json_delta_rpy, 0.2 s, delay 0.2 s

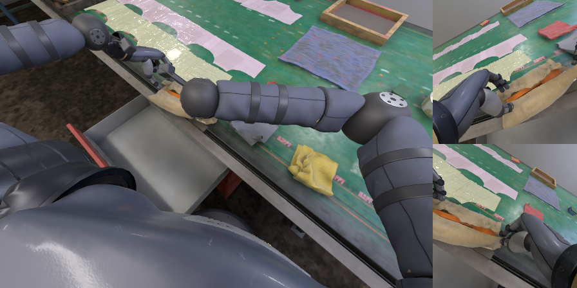R 420 168 918, 6 23 -97, 97 -25 0, 0, tips 15 46 123, 27 50 126, 3 43 124, -10 43 56, -22 42 51. L 474 362 922, -6 -23 -97, -96 26 0, 34, tips 15 -23 125, 24 -71 126, 6 -71 125, -10 -40 66, -21 -39 59. Base. Head 22 62. Camera 110 24 1347, 43 18 -88, 38 -93 0

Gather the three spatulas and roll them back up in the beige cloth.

{"left": {"position": {"x": -0.8, "y": -0.7, "z": -1.1}, "rotation": {"roll": 0.0, "pitch": -0.2, "yaw": 0.0}}}
